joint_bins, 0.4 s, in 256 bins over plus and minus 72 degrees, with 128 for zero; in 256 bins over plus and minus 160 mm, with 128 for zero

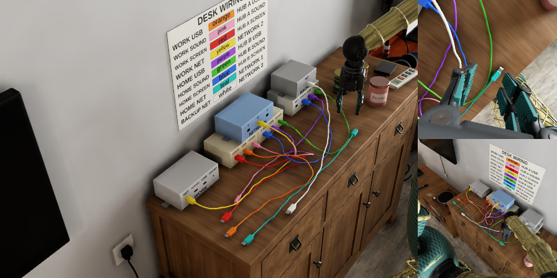R joints 152 43 31 130 -60 -61 123, 543 -222 109, -1 0 -100, -92 -40 1, 50. Torso joints 560. Camera -136 1241 1211, 54 -57 -62, -76 -65 -6

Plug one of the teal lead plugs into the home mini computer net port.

131 124 123 135 129 137 156 114 127
